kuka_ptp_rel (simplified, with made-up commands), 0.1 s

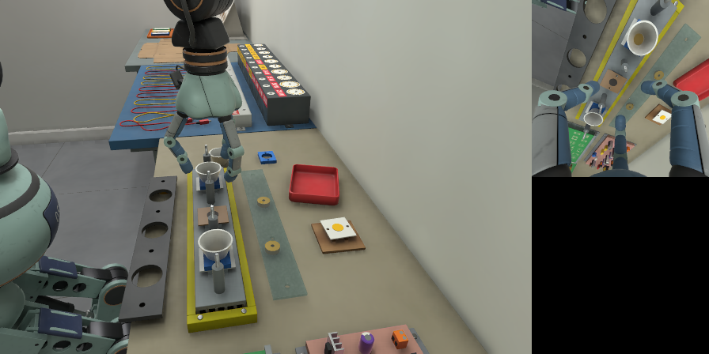R joints 40 12 115 10 45 -28, 310 -264 131, 1 0 -100, 95 -30 1, 67, tips 0 -42 146, 36 21 146, -36 21 147. Torso joints 197. Base. Camera 142 -744 414, 41 75 -52, 88 -47 1

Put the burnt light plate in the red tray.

PTP_REL {A1 0.43, A2 0.95, A3 0.59, A4 0.37, A5 -1.45, A6 -0.87}
